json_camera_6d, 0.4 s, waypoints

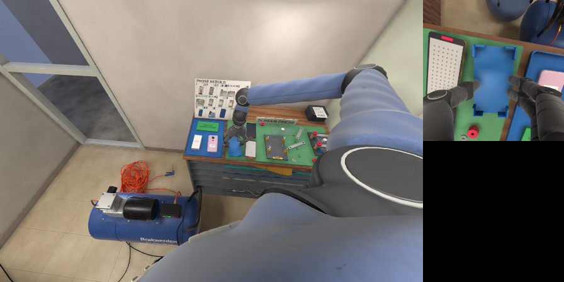R 151 22 1031, 0 61 79, -100 0 0, 57, tips 0 -40 176, 15 40 178, -15 40 178. Base. Head -28 52. Camera 878, 0 -61 -79
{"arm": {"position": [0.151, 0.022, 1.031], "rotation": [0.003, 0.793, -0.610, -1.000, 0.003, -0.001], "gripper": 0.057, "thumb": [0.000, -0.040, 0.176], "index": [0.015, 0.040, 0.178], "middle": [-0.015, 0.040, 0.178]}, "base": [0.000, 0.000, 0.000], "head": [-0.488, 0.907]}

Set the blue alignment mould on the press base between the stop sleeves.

{"arm": {"position": [0.171, -0.008, 0.991], "rotation": [-0.010, 0.793, -0.609, -1.000, -0.009, 0.005], "gripper": 0.042, "thumb": [0.000, -0.016, 0.169], "index": [0.015, 0.021, 0.174], "middle": [-0.015, 0.021, 0.174]}, "base": [0.000, 0.000, 0.000], "head": [-0.487, 0.907]}
